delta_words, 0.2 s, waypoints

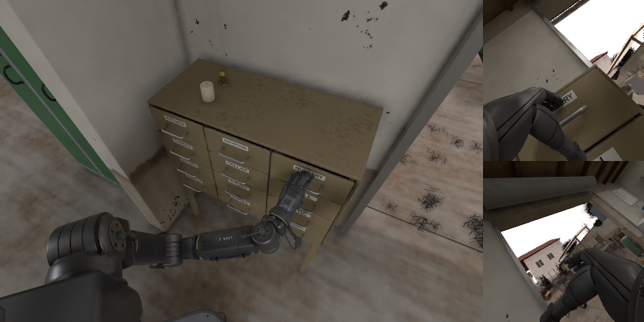R 254 310 -17, 11 -12 99, 93 -34 -14, 81, tips 13 -10 103, 18 89 104, 3 90 105, -11 90 102, -24 88 86. L 172 661 412, 55 51 66, -25 86 -45, 81, tips 13 9 104, 18 -88 105, 4 -87 106, -11 -88 103, -24 -87 86. Camera 840, -3 78 63, 100 4 0

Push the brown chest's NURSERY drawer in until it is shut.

R right 1 down 1 away 4 tipaway 0 L left 13 down 6 near 19 tipnear 1 close 18t500489501i500513501m500511500r500511500l500508504
